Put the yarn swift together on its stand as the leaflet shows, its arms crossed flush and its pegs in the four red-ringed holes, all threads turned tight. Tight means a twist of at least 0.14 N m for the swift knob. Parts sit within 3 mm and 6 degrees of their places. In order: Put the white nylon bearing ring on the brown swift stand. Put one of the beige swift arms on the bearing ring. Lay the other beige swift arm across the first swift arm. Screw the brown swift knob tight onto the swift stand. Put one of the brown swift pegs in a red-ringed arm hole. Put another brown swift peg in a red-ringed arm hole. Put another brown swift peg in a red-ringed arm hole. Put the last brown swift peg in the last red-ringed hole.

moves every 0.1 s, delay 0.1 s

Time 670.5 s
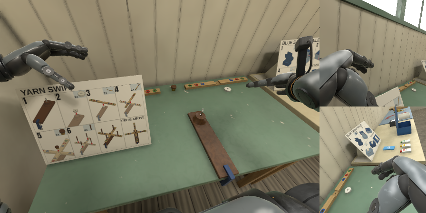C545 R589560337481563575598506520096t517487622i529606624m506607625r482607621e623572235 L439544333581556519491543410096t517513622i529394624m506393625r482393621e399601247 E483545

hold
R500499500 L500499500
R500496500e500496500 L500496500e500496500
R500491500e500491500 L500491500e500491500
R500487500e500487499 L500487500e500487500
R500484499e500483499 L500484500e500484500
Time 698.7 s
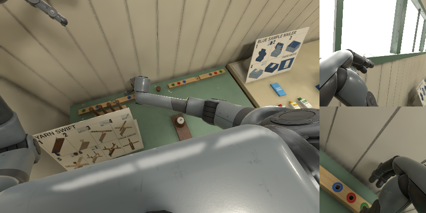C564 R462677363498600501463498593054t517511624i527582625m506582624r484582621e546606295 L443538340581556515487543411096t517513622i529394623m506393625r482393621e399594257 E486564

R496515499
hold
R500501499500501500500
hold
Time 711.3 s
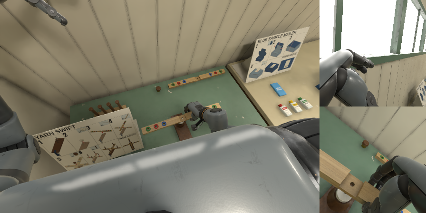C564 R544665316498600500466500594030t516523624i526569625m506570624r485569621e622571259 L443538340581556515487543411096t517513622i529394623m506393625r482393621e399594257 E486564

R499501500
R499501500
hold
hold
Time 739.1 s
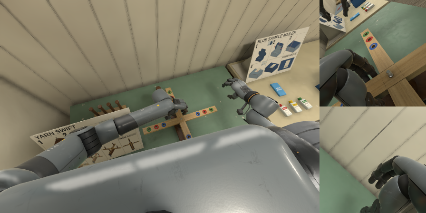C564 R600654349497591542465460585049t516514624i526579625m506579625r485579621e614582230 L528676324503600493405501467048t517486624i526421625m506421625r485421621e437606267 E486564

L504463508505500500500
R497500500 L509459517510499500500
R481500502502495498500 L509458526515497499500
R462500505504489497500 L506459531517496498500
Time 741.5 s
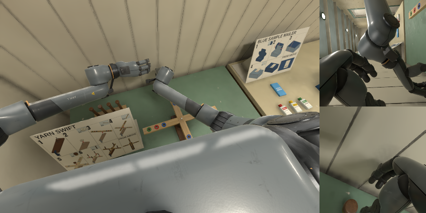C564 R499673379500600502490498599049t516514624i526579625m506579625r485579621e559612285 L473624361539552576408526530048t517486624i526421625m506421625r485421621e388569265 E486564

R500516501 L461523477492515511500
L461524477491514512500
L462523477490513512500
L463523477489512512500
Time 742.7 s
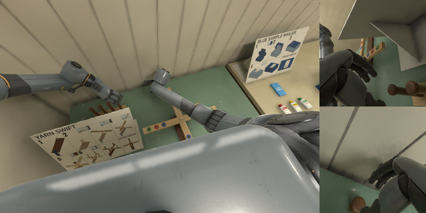C564 R499677379500600500494500600049t516514624i526579625m506579625r485579621e556612285 L436652335529593524425506566048t517486624i526421625m506421625r485421621e393553278 E486564

hold
L500500500500500501500
hold
R500501500 L500501500t500498500i500502500m500503500r500503500
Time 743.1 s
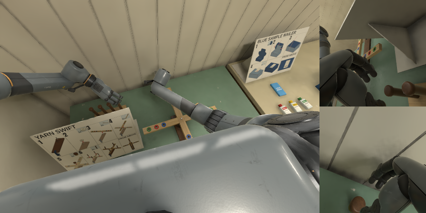C564 R499677379500600500494500600049t516514624i526579625m506579625r485579621e556612286 L436652335528593523425505566048t517486624i526421625m506421625r485421621e393553279 E486564

R501509498 L498510498t500495500i500505500m500505500r500505500
R501518495 L497520495t500495500i499506500m500505500r500506500
R501522495 L498525496500500499500t500495500i499505500m500504500
R500520498 L500525500i500502499m500502499
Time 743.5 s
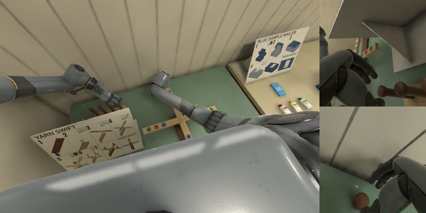C564 R499683377500600500494500600049t516514624i526579625m506579625r485579621e555613285 L435659334528593523426506566037t517481624i526427625m506427625r485427621e394558279 E486564

R500518500 L502525502t501490498i500506499m500504499
R500518500e498497505 L503524502t500499500i500501500m500501500
R500512500e501497506 L503515501
R501504500e501498502
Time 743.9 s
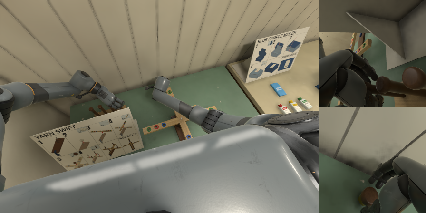C564 R500690377501600500494500600049t516514624i526579625m506579625r485579621e554612286 L436669334529593523426506567031t517477623i526429625m506429624r485428621e398566280 E486564

hold
L500500499
Rt501503500i500498500m500497500r500498500 Lt500498500i500502500m500502500r500503500
Rt501509500i499492500m500492500r501492500 L499500500t500492500i499508500m500508500r501509500
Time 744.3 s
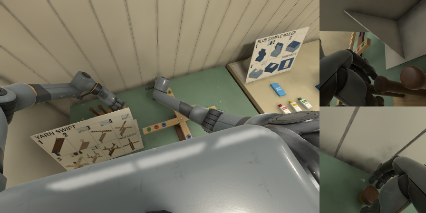C564 R499690377500600500494500600048t516515624i526579625m506579625r485579621e554612287 L436669335528593523426506566032t517478624i526429625m506429625r485428621e399566280 E486564

Rt500513500i499488500m500487500r501488500 Lt500488500i499512500m500512500r501513500
Rt500508500m500492500r501491500 Lt500488500i499511500m500511500r501511499
R500499499t501508498i500495499m500498499r500494500 L499500499t501492498i500505499m500502499
Rt502520494i499490497m500496498 Lt502481493i499510496m500505497r500504500
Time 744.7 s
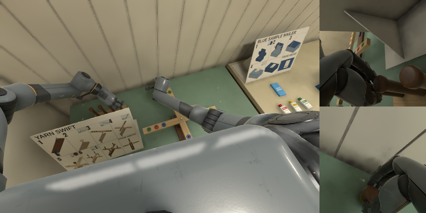C564 R499690377500600500494500600029t517524624i526570625m506569625r486567621e554612286 L435669334528593523426506566012t517468624i525440625m506439625r486442621e398566280 E486564

Rt504533487i499483494m500492496r500499500 L499500499t503475489i499513494m500507496
Rt504533487i498480493m500490496 Lt502480492i499512495
Rt505534486i498476492m500486495r500498500 Lt503480492m500509496
Rr500497500
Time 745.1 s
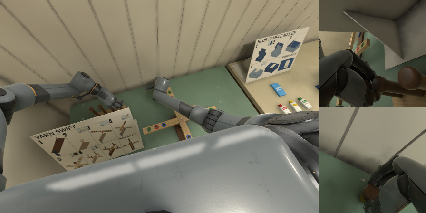C564 R499690377500600500494500600026t516528623i526570625m506570624r486566621e554612286 L435669334528593523426506566008t516464623i525441624m506438624r487444621e398566280 E486564

Rt506532487i498477493
R500498500t506530488i498479493m500487496 L500499500t503481492
R500488499502499501500t505529489m500488496 L500493500
R499476496504498501500t505527490i498481494m500489496 L500485500
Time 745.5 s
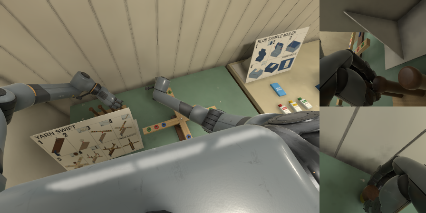C564 R499688377500600501493499600026t516527623i526570625m506570625r486563621e555612285 L435668334528593523426506566008t516464622i525441624m506438624r487444621e398565279 E486564

R495464490509495501500t505526491m500489497 L504477502501498502500
R491456483513493502500t505525492i499482495m500490497 L511470506503496503500e491470501
R491456474513492502500i499483495 L520465511503493504500
R493460467511493502500t504524492 L526463514502492503500
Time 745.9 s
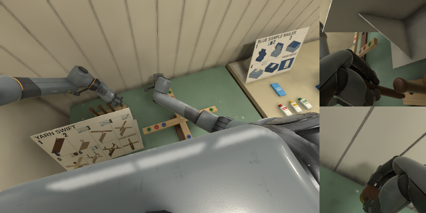C564 R496671371497599517484483597026t516527623i526570625m506569625r486563621e565615277 L439656337523593528422501562008t516464622i525441624m506438624r487444621e394554280 E486564

R499465462509493502500t504523492i499484495m500491497e530502471 L529463516500492501500
R506471459507492502500t504523493 L526465515499493499500
R513476456505491501500 L522469513498495496500
R518482455503492501500t504524492i499483495 L517475509498497495500
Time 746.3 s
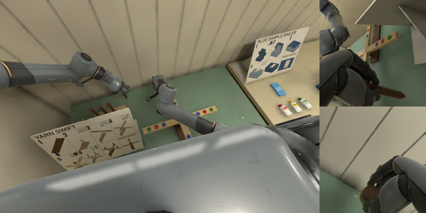C564 R497659357492596526475472593026t517527623i526570625m506569625r486563621e575615267 L449643343520594529416501554008t516464622i525441624m506438624r487444621e395546281 E486564

R523488455501492500500e540484468 L509485505499498497500
R527492456500491500500e543478470
R531496459499491500500t504526491m500491497e542474471 L500500500500500499500
R534499460497492499500e541469473
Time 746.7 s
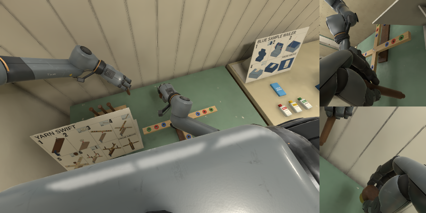C564 R509654336488596527462471588026t517526623i526569625m506569625r486563621e596606250 L453638345523593528415505552008t516464622i525441624m506438624r487444621e395544282 E486564

R534501462495492497500e540464481
R535504464492491496500
R533507468490492494500
R531508473488493493500
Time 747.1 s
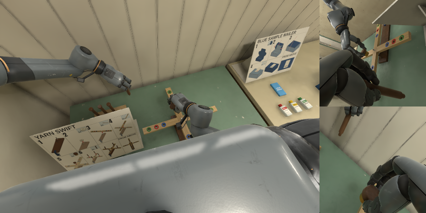C564 R523655320491598516451482585026t517527623i526569625m506569625r486563621e612590245 L453637345523593528415506552008t516464622i525441624m506438624r487444621e395544282 E486564

R525509479488494492500
R519510485489496493500
R511507491493498495500
R504502497497499498500
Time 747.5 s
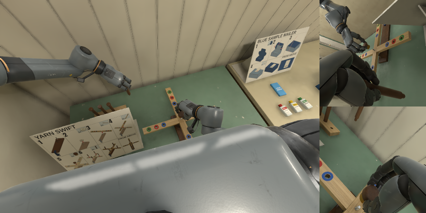C564 R532658313500600501445499583026t517527623i526569625m506569625r486563621e619579250 L453638345523593528415506552008t516464622i525441624m506438624r487444621e395544281 E486564

hold
hold
R501506500
R503513500500500499500
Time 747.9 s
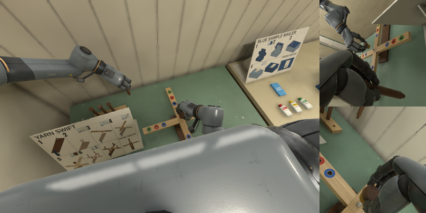C564 R533659313500600500444500583026t517527623i526569625m506569625r486563621e619579250 L453638345523593528415506552008t516464622i525441624m506438624r487444621e395544282 E486564

R503515500 Lm500510496
R503513500
R502510500
R501506501
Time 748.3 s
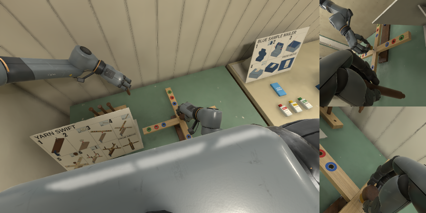C564 R534665313501600500444500583026t517527623i526569625m506569625r486563621e617582249 L453638345523593528415506552008t516464622i525441624m506438624r487444621e395544281 E486564

R500503502
R500502502
R500502501
R500502500
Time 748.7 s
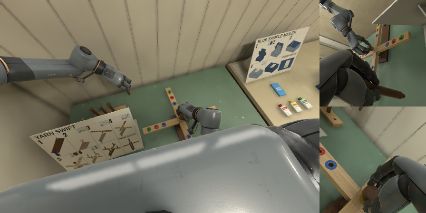C564 R534666314501600500444500583026t517527623i526569625m506569625r486563621e617583249 L453638345523593528415506552008t516464622i525441624m506438624r487444621e395544281 E486564

R500502499
hold
R500501499
hold
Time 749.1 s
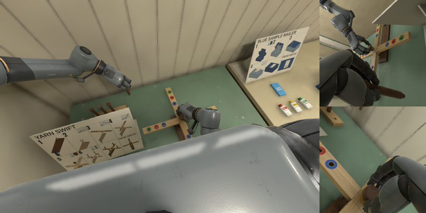C564 R534667314501600500444500583026t517527623i526569625m506569625r486563621e617583249 L453638345523593528415506552008t516464622i525441624m506438624r487444621e395544281 E486564

hold
hold
R500501500
R500503500 Lt504482493m500511495
R500504499
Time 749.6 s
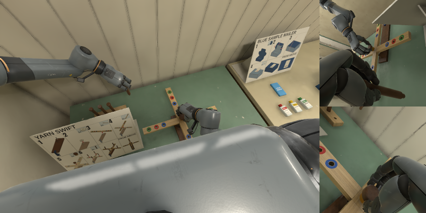C564 R534668314501600500444500583026t516527623i526569625m506569625r486563621e616584249 L453638345523593528415506552008t517464622i525441624m506438624r487444621e395544281 E486564

R500503499
R500502499
R500501499500504500500
R500501500500523500500e482522473
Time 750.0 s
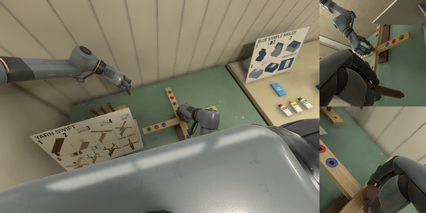C564 R534668313501600501446500584026t516527623i526570625m506569625r486563621e616585247 L453638345523593528415506552008t518465622i525441624m506439624r487444621e395544281 E486564

R500500501500543500500
R501500501500554500500e445547450
R502500501500553500500
R502500501500533500500
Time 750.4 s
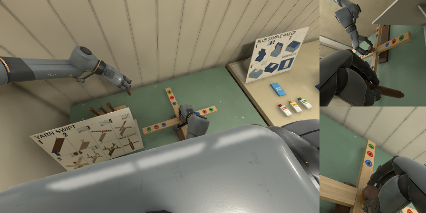C564 R534669314500600500512499599026t517527623i526570625m506569625r486563621e596602229 L453638345524593528415506552008t518465622i525441624m506439624r487444621e396544282 E486564

R502500501500512499500
hold
hold
R502501505500500500500t503520495i499487497m500493498
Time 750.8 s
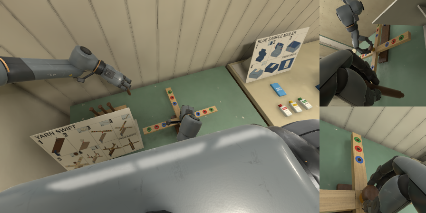C564 R534669313501600501523499597026t518526623i526569625m506568625r486563621e592605227 L453638345523593528415506552008t518465622i525441624m506439624r487444621e395544282 E486564

R503502508t500507498i500495499m500498499 Lt502481493i499510496
R503502510t500501500i500501500m500501500r500501500
R503503512t500501499i500503500m500503500r500502500
R503503510t500503499i500505500m500504500r500503500
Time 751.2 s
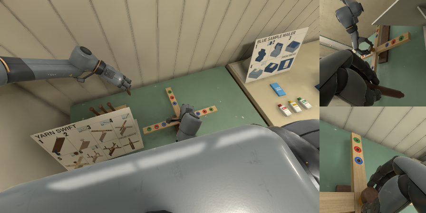C564 R534669316501600500523500597035t517517624i526569624m506568624r486564621e591606230 L453638345524593528415506552008t517465623i525442624m506439624r487444621e396544282 E486564

Rt500505499i500504500m500504500r500503500
Rt501504499i501506500m500506500r499507500
Rt500500499i501510500m500511500r499515500
Rt500499500r499514500
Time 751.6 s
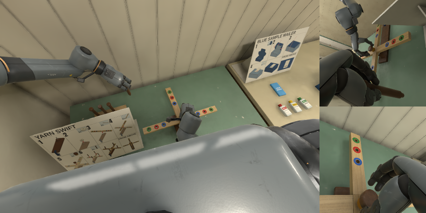C564 R535669317501600500523500597048t517512623i526577624m506576624r485573621e591606230 L453638345524593528415506552008t517465623i525442624m506439624r487444621e395544282 E486564

R500501503501499500500
R498501505501496500500
R496502508500492500500t501503500
R494502508500490500500t501505500
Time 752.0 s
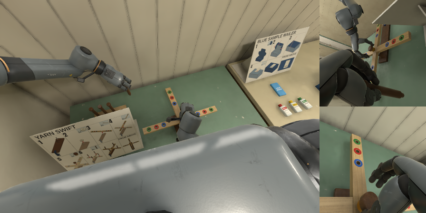C564 R534670318501600500518499598059t516506623i527582624m506582624r484582621e592606232 L453638345523593528415506552008t517465623i525442624m506439624r487444621e395544282 E486564

R494501508500490500500t502508500
R494500508500491500500t502511500
R495500509501491501500t502513500e509497513
R496500510501490500500t501514500
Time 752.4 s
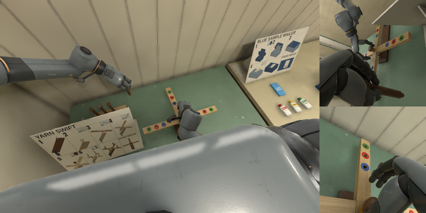C564 R531670320501600500504500600062t519504623i527582624m506582624r484582621e595605236 L453638345523593528415506552008t517465623i525442624m506439624r487444621e395544282 E486564

R498500510501490500500t499516500
R500500510500490500500t497517500
R502501510500490500500t495517500 Lt501482493i499509497
R503501509500490499500t493513499
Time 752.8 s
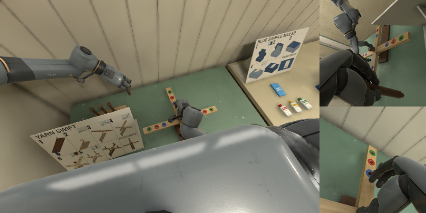C564 R530670323500600500491500600049t523516624i527582624m506582624r484582621e599604241 L453638345524593528415506552008t517465623i525442624m506439624r487444621e396544282 E486564

R504501506500490500500t492507499
R504500504500490500500t492500499 L502499500
R504501502500489500500t493496500
R503501500500489500500t494492500
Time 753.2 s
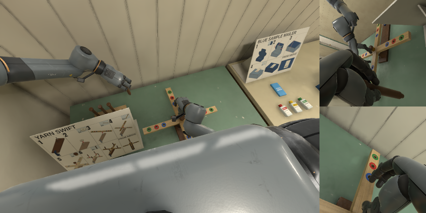C564 R530670326500600500478500597040t516525623i527582624m506582624r484582621e602601245 L453638345523593528415506552008t516465622i525442624m506438624r487444621e395544282 E486564

R503502499500490500500t496489501 L500500499
R503502497500490500500t497486501
R503502495500490500500t499485501
R503502493500490501500t500484500
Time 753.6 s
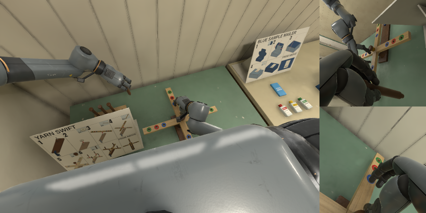C564 R531670326501600501464500593043t513522623i527582624m506582624r484582621e607597248 L453638345523593528415506552008t516465622i525442624m506438624r487444621e395544281 E486564

R503502491499490501500t501482500
R503502489499490500500t503481500
R501502487500491500500t505482500
R499501487500491501500t507486500
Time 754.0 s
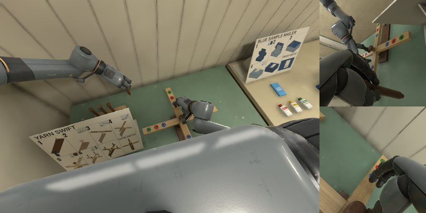C564 R532670324501600500451500587057t510508623i527582624m506582624r484582621e611592251 L453638345523593528415506552008t516465622i525442624m506438624r487444621e395544281 E486564

R497500487500492501500t509491500
R497500490500495501500t510498500
R498500492t507503500
R499500494t505506501
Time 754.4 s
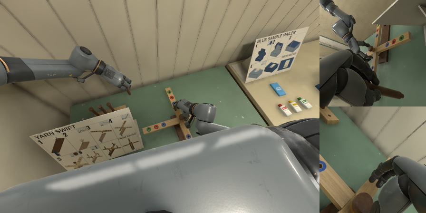C564 R532670320500600500444500583065t518500623i527582624m506582624r484582621e613589252 L453638345523593528415506552008t516465622i525442624m506438624r487444621e395544282 E486564

R498500494t503508501
R496499494t501509501
R495499495t500510500
R494500497t499510500
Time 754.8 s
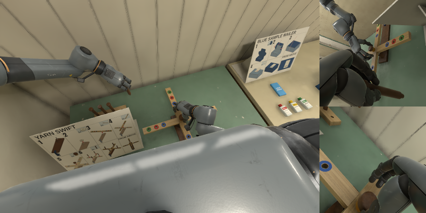C564 R531670318500600500444500583060t520505624i527582624m506582624r484582621e613590250 L453638345523593528415506552008t516465622i525442624m506438624r487444621e395544282 E486564

R494500498t499510500
R493499500t499510500
R492499502t499511500
R492499504t499511500
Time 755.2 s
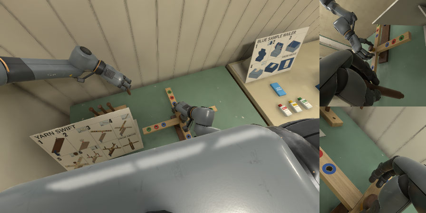C564 R529671317500600500445500583058t518507624i527582624m506582624r484582621e611591249 L453638345523593528415506552008t516465622i525442624m506438624r487444621e395544282 E486564

R492499506t499512500
R493499508t499513499
R495499510t498514499
R497499511t496513499
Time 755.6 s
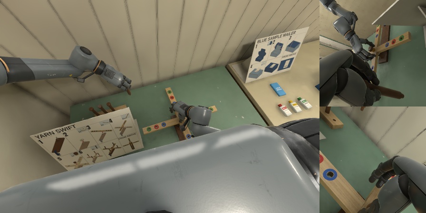C564 R526671318500600500445500584055t521511624i527582624m506582624r484582621e610593251 L453638345523593528415506552008t516465622i525442624m506438624r487444621e395544282 E486564

R499500512t494511499
R502501511t492507499
R503501509t493502500e502497512
R505501508t493498500e503496511
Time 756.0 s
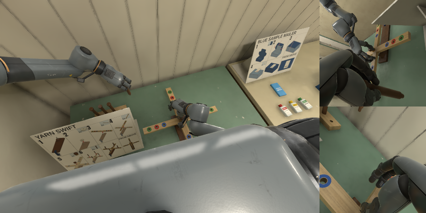C564 R525670322500600500445500584043t519523623i527582624m506582624r484582621e610594254 L453638345524593528415506552008t516465622i525442624m506438624r487444621e396544282 E486564

R507502507t494494500e503496506 L502500501
R508502505t494491500
R509503503t495489500
R510503501t495486500
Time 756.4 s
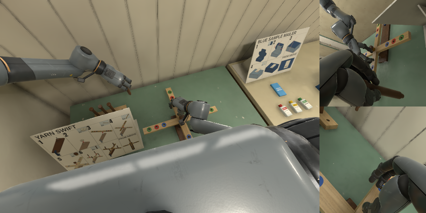C564 R527670325500600500445500583042t516523623i527582624m506582624r484582621e610593256 L453638345524593528415506552008t516465622i525442624m506438624r487444621e396545281 E486564

R511503498t496484500 L501499499t503483494m500511495
R511503496t498482500
R510503493t500480500
R508503490t502480500
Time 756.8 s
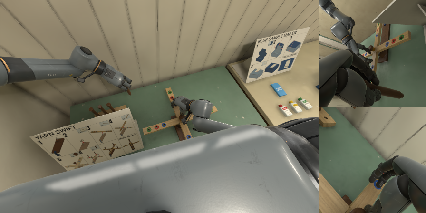C564 R530670325500600500444500583047t510519622i527582624m506582624r484582621e612591255 L453638345523593528415506552008t517465623i525442624m506439624r487444621e395544281 E486564

R506503488t504481500
R504502488t507486500
R502501490t510493501
R500500491t510499501
